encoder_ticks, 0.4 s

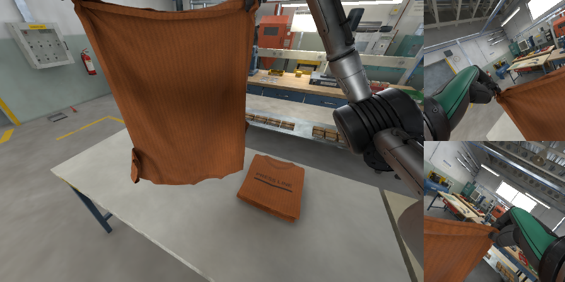R joints 86 28 -35 86 18 -81 34, 639 -230 752, 67 -11 -73, 72 -15 68, 0, tips 16 39 124, 22 52 126, 3 48 125, -13 47 121, -27 49 109. L joints 118 47 -75 103 52 -77 66, 548 156 760, 64 -9 -76, -76 -16 -63, 0, tips 8 -50 121, 22 -47 125, 4 -54 128, -13 -47 122, -28 -49 110. Torso joints 438. Base. Head -11 36. Camera 87 -17 713, 79 -16 -59, -20 -98 0
3024,2370,1654,3027,2255,1123,2430,0,16,39,124,22,52,126,3,48,125,-13,47,121,-27,49,109,3388,2587,1193,3216,2643,1174,2802,0,8,-50,121,22,-47,125,4,-54,128,-13,-47,122,-28,-49,110,438,0,0,2048,1918,2459

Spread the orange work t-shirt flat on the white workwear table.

3002,2377,1680,2935,2320,1285,2343,0,22,82,97,18,24,111,6,35,118,-13,47,122,-27,50,109,3396,2545,1191,3247,2630,1111,2943,0,21,-83,99,18,-24,112,5,-34,117,-13,-47,122,-28,-49,110,438,0,0,2048,1918,2459
